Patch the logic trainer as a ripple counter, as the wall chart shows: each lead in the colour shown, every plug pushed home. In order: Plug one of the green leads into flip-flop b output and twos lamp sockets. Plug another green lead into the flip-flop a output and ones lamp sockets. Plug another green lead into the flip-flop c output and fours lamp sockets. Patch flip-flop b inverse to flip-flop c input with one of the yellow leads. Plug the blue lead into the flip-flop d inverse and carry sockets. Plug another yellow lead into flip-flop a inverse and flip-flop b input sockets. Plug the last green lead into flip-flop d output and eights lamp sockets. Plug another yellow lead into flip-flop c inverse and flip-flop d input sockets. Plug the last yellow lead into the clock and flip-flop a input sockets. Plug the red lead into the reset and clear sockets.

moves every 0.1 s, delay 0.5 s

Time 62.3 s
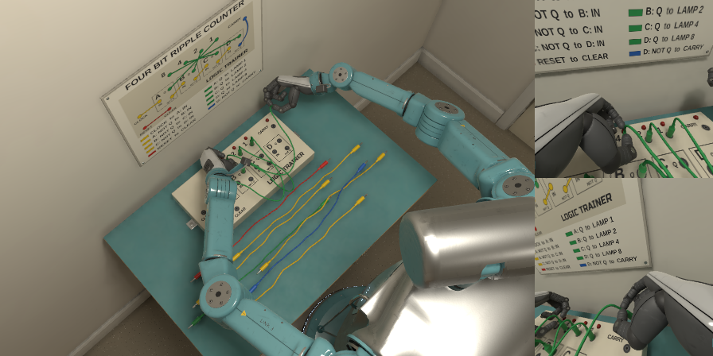C568 R501813431441558443431500572000t518538606i520553607m506544563e602772398 L473825397537583542580494441005t517467607i518438608m506456574e481767291

L501500501492500508500t500504500i500505500
L501502500t500501499i500503499
L500507499t501496497i501505496m500500497
L501513499500500500500t501491496i501507495
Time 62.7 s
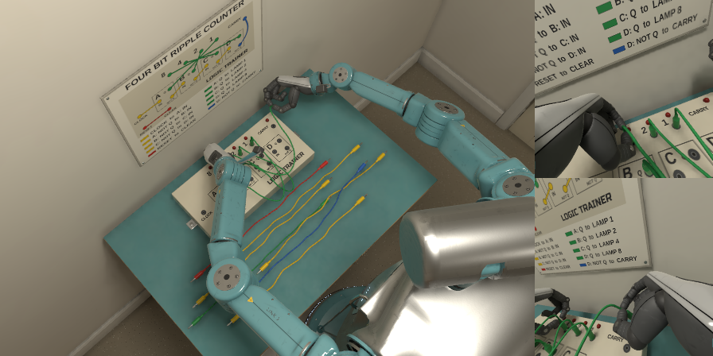C568 R501813431441558443431500572000t518538606i520553607m506544563e602772398 L472825397520595524581498441000t517463607i519443608m506457574e484763298

L502515498t501491496i501507496m500500497
L503519497m500500497
L503519497m500500497
L503520497m500500497
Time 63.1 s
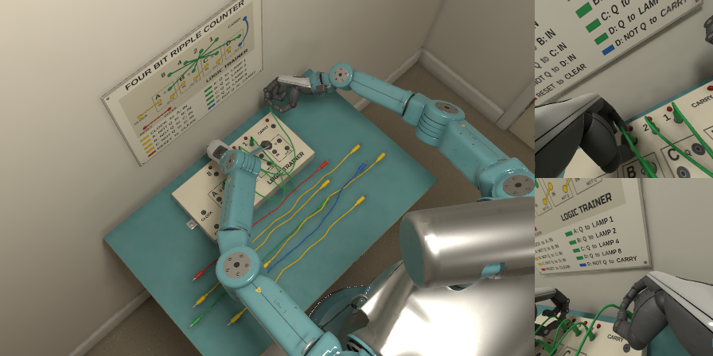C568 R501813431441558443431500572000t518538606i520553607m506544563e602772398 L472826397511598514581500441000t517465606i519447608m506457574e488760304

L503520497m500500497
hold
Lm500500497
hold
